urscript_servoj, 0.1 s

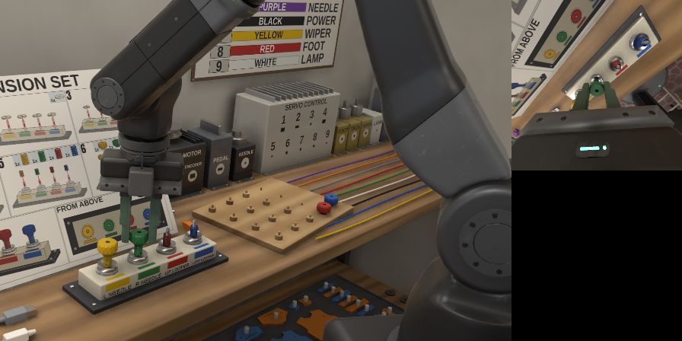R joints -56 41 95 0 43 64, 369 345 78, 0 0 -100, -14 -99 0, 27. Torso joints 462. Base. Camera -448 431 492, 90 -28 -34, -25 -96 11
servoj([-0.9834, 0.7212, 1.6665, -0.0038, 0.7533, 1.1242])
rq_move(193)
set_torso([0.462])
set_base([0.000, 0.000, 0.0000])

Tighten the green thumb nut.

servoj([-0.9850, 0.7215, 1.6691, -0.0026, 0.7522, 1.3802])
rq_move(224)
set_base([0.000, 0.000, 0.0001])
